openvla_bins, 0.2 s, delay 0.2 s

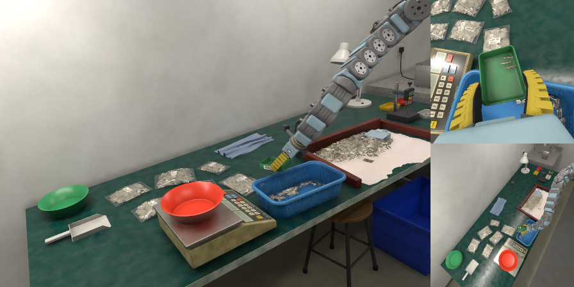R 260 84 1345, -38 63 68, 65 -34 68, 76. Base. Camera 1503, -13 -92 -37

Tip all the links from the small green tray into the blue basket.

125 130 125 115 139 133 185 128 128 128
